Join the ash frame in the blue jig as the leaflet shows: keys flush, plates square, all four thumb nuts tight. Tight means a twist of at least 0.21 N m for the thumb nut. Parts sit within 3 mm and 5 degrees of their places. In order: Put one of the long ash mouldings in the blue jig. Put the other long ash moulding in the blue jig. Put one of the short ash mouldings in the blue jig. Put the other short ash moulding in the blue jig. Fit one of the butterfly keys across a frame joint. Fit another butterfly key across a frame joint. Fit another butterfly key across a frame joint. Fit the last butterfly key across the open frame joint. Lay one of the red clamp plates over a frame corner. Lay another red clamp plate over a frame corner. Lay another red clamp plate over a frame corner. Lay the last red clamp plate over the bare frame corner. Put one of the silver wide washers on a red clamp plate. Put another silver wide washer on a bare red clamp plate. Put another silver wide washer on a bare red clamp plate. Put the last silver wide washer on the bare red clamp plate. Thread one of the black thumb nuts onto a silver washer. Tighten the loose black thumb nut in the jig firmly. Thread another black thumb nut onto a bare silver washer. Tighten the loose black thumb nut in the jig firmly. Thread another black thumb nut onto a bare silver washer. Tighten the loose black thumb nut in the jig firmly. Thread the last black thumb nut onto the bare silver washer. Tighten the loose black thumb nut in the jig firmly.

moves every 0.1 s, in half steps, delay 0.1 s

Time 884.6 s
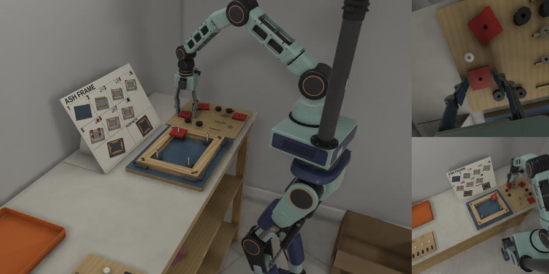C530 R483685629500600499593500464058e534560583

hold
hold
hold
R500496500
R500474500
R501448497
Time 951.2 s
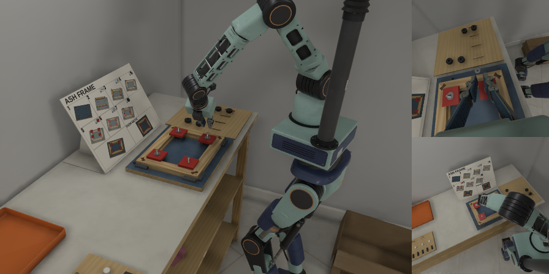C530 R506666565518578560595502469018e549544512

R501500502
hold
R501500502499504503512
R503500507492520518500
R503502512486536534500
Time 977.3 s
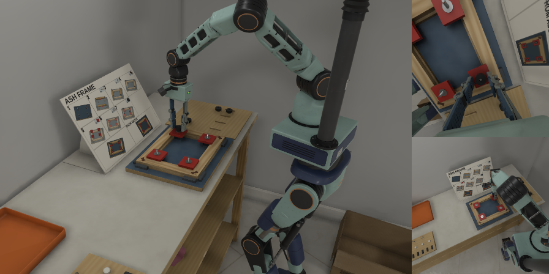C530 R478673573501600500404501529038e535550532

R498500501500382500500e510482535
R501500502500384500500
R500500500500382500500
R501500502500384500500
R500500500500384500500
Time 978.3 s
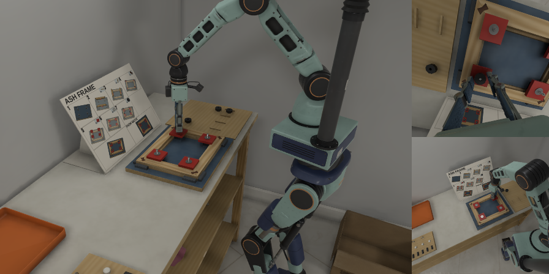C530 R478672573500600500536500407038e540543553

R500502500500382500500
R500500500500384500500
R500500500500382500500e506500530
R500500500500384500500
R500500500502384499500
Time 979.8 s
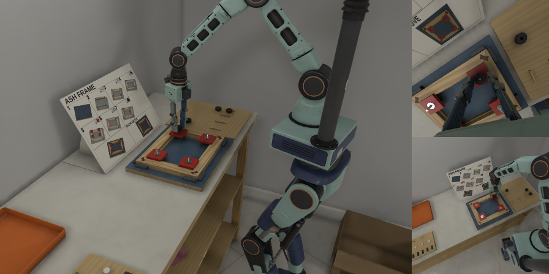C530 R478672573500600500562500578038e544544572

R500500500500592500500
R499500498500606500500e492494460
R501500502500608500500
R501500502500608500500
R501498502500606500494
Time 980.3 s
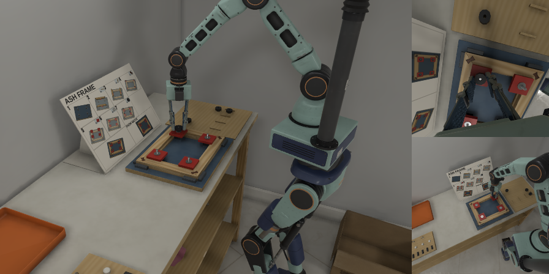C530 R478673573500600499600500493031e542543563

R501498502502608499500
R501498502502608499500
R501498502500608500500
R502498499500608500500e492502460
R502498499500606500500
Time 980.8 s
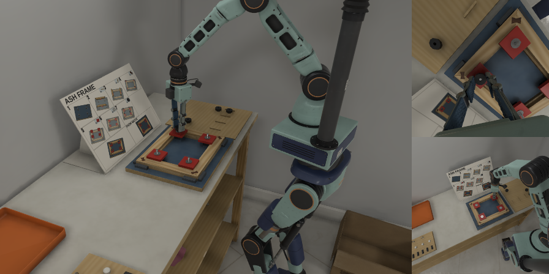C530 R478673574500600499545499410029e540543554

R499498498500606500500
R497498499500608500500
R497498499500606500500
R497498499500608500500e490510461
R497498499500608500500
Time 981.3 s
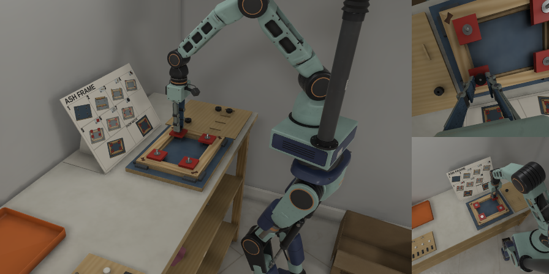C530 R478673573500600499447500415029e538545544

R497498499500608500500
R497498499500608500500
R497498499500608500500
R499498498500608500500e489516459
R499498498500608500500
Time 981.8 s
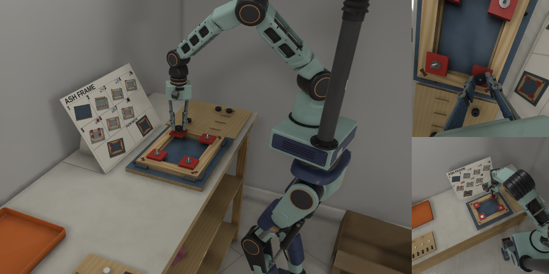C530 R478673573500600499400500503029e535549534

R499498498500608500500
R499498498500608500500
R499498498500606500500
R499496498500606500500e490524461
R501496497500594500510
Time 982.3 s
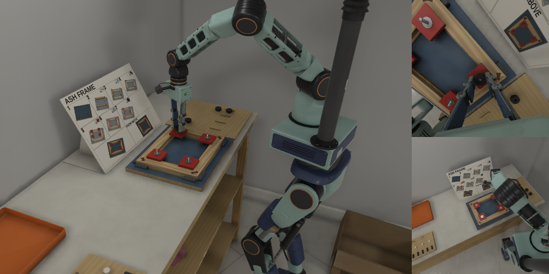C530 R478673574500600499451501587029e533554524

R501496497500512500509
R501498497500428500500
R501502502502390499500
R501502502502382499500e510480535
R503500501500384500500
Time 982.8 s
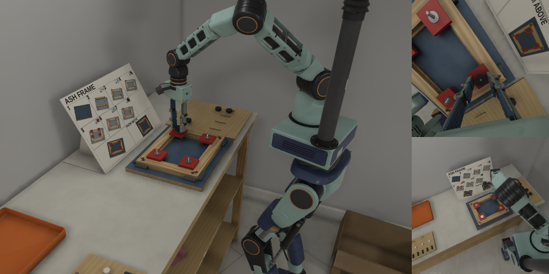C530 R478673573500600500413500550038e534551529

R503500501500382500500
R501500502500384500500
R500500500500384500500
R500500500500382500500e508486534
R501500502500382500500
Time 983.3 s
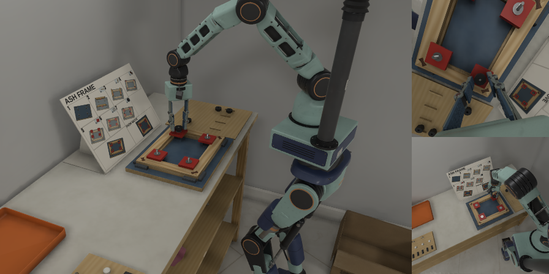C530 R478673573500600500418500443038e537546540

R500500500500384500500
R500500500500384500500
R501500502500384500500
R501500502500384500500
R500500500500384500500e509496531
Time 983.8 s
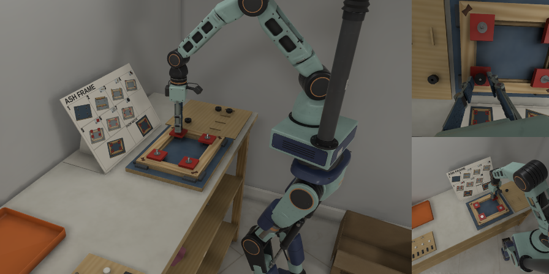C530 R478673573500600499515499401038e539543551

R500500500500384500500
R500500500500382500500
R501500502500382500500
R500500500500386500500
R500500500500384500500
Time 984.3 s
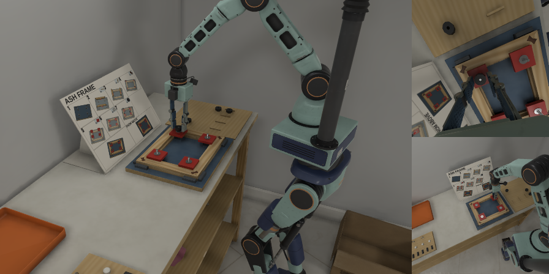C530 R478673573500600499596500471038e541543561

R501500502500384500500
R501502502500384500500e508502529
R502502499500382500500
R501500497500392500500
R501500502500432500500
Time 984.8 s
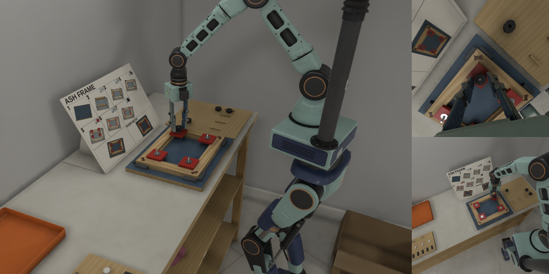C530 R478673573500600500569500572038e544544570

R500500500500478500500
R499500498
hold
R501500502500510500487
R500500500500548500500
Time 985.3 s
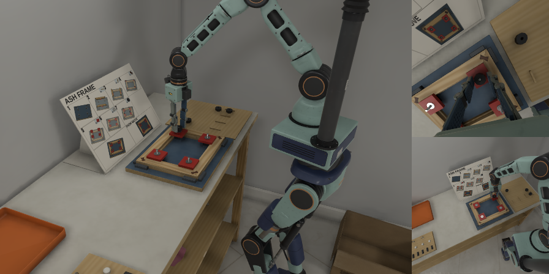C530 R478673574500600500564500577035e544544571

R499500498500588500500
R501500502500604500500
R501500502500606500500
R501500502500608500500e490496461
R501498502500608500500
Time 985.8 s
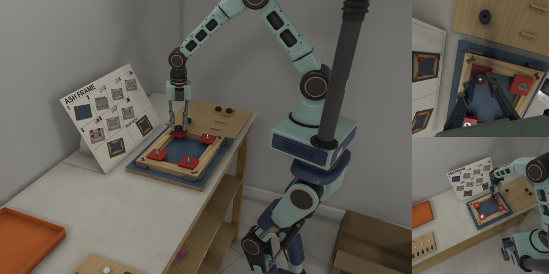C530 R478673573500600499600500493031e542543563

R501498502502608499500
R501498502502606499500
R501498502500608500500
R501498502500608500500
R502498499500608500500
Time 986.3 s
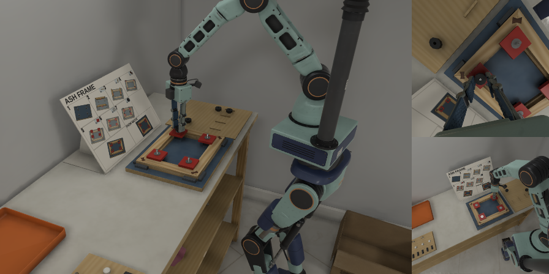C530 R478673573500600499545500411031e540543554

R502498499500606500500e491506458
R502498499499608498500
R502498499499610498500
R502498499500606500500
R501498497500606500500
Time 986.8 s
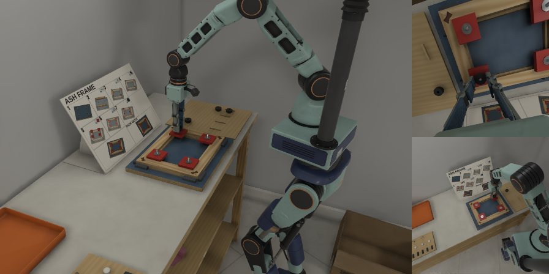C530 R478673574500600500447500415031e538545544

R501498497500610500500
R501498497500610500500e489514459
R501496497500608500500
R500496496500608500500
R498496496498606501500
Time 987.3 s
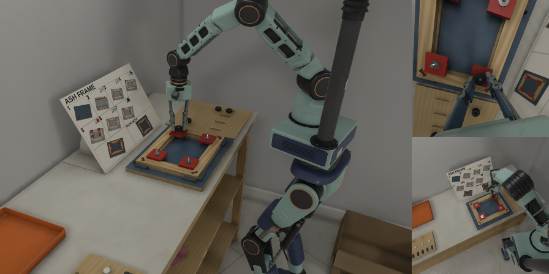C530 R478673574500600500400500504031e535549534

R498496496498606501500
R498496496500608500500e489522459
R498496496500606500500
R498496496500608500500
R498496494498594501510
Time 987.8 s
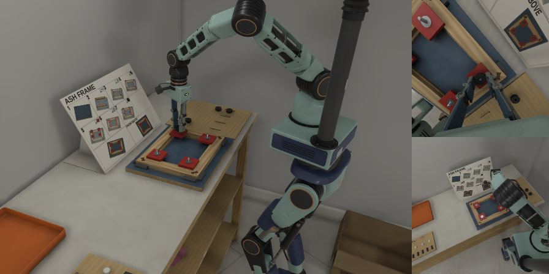C530 R478673574500600500452500588031e533554524

R498496496500512500507e499506492
R502500499502426499500
R501502502500390500500
R501500502500382500500
R500500500500382500500
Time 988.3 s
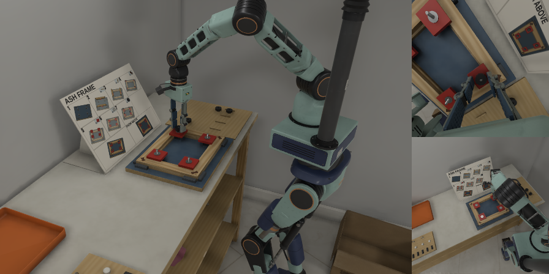C530 R478673573500600500414500550038e534551529

R500500500500382500500e510482535
R499500503500384500500
R501500502500384500500
R501500502500382500500
R500500500500384500500
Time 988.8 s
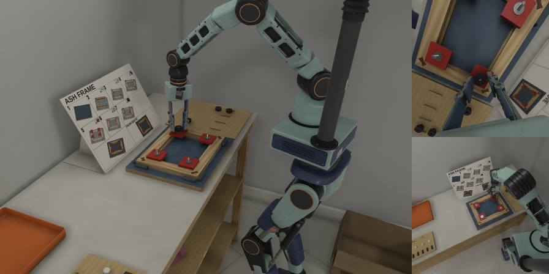C530 R478673573500600499417500444038e537546540

R500500500500384500500
R500500500500382500500e509490533
R503500501500382500500
R501500502500386500500
R501500502500384500500
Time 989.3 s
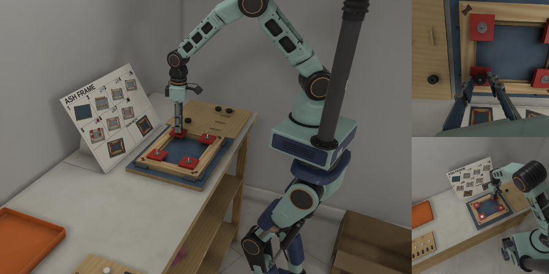C530 R478673573500600500515500401038e539544550

R500500500500384500500
R500500500500386500500
R500500500500384500500e507498532
R500500500500384500500
R500500500500384500500
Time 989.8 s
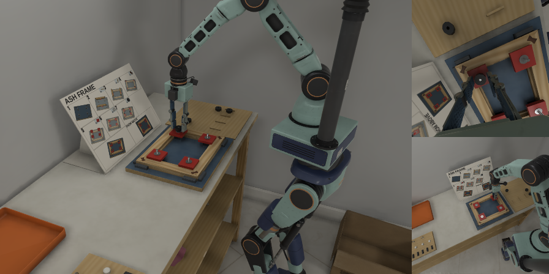C530 R478673573500600500596500471038e541543560

R501500502500384500500
R501502502500382500500
R500502500500386500500
R500500500500384500500e507506532
R500500500500382500500
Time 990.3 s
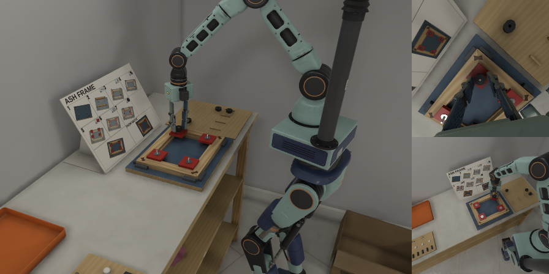C530 R478673573500600500568500574038e543544571

R502502499499392498500
R501502502499432498500
R498500501500476500500
hold
hold
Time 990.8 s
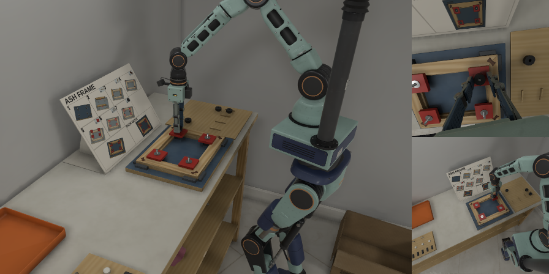C530 R478673573500600500522500598038e544545576

R502500499500548500487
R502500499500594500500
R499500498501608502500
R500498504501610502500
R500498504500610500500
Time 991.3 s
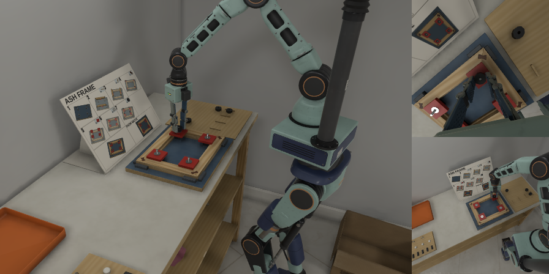C530 R478673573500600499584501555031e543544569

R500498504500608500500
R500498504502610499500
R500498504502610499500
R502498504502610499500
R502498504502608499500
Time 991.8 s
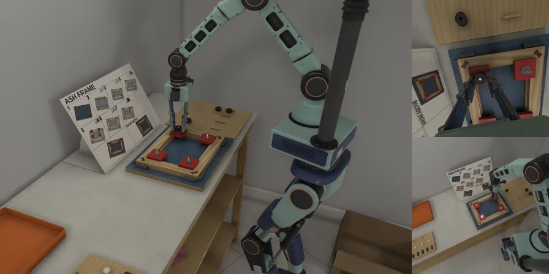C530 R478673573500600499590500456031e541543561

R503498503500610500500e491500458
R503498503500610500500
R503498503501608497500
R504496500501608497500
R504496500499610498500
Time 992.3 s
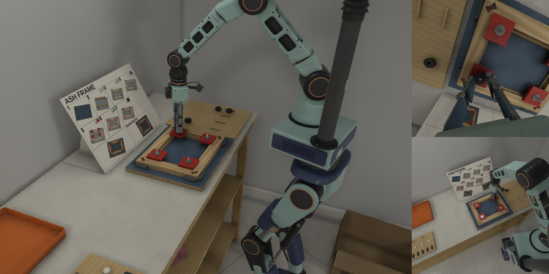C530 R477673573500600499506500400031e539544551

R504496498500610500500
R504496498499608498500
R503496497499610498500
R503496497499610498500e491512456
R502496495500610500500
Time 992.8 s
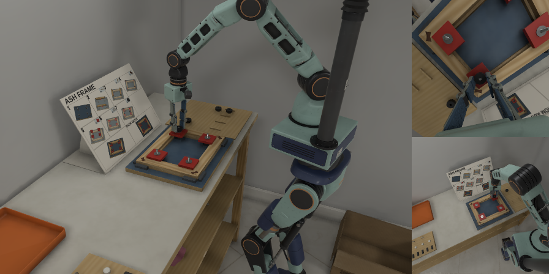C530 R478674574500600500416500445031e537546541

R502496495500608500500
R500496496498608501500
R500496494498610501500
R500496494498608501500e491518458
R498496494500608500500
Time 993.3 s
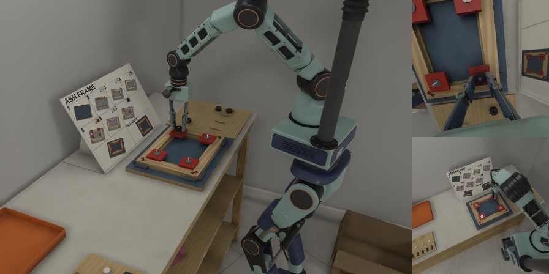C530 R478674574500600499411500546031e534551531

R498496494500608500500
R498496496500608500500
R500498496498610501500
R500498496498612501500
R502500499500472500500
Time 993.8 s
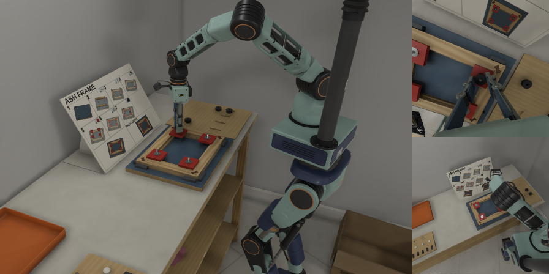C530 R478673574499600499494501600031e532557522

hold
hold
hold
hold
R502500499500510500490
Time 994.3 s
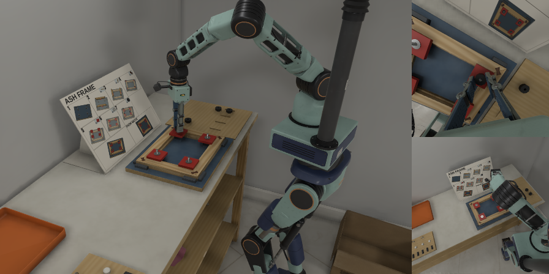C530 R478673574500600499462500592029e533554525

R502500499500522500500
R502500499500526500500
R500500500499526498500
R500500500499518498500
hold
